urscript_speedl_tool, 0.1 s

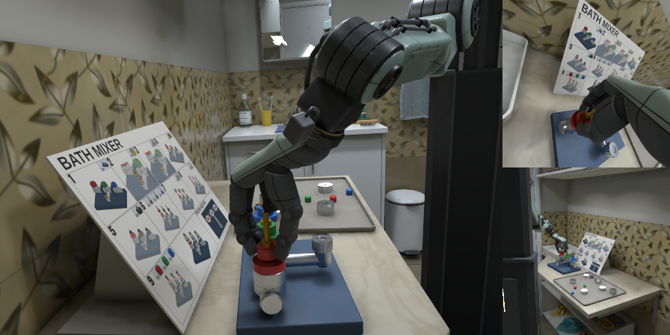R 8 215 448, 0 100 0, -74 0 67, 24, tips 19 34 148, 31 76 150, 8 77 149, -14 52 68. Base. Camera 337, -2 23 97, 100 7 0

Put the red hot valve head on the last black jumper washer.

speedl(in_tool([-0.003, -0.008, -0.001, -0.01, 0.01, 0.17]), a=5)
rq_move(234)
set_thumb([-0.010, -0.060, 0.020])
set_index([0.010, 0.040, 0.010])
set_middle([0.000, 0.030, 0.010])
set_ring([0.000, 0.000, 0.000])
set_base([0.000, 0.000, 0.00])
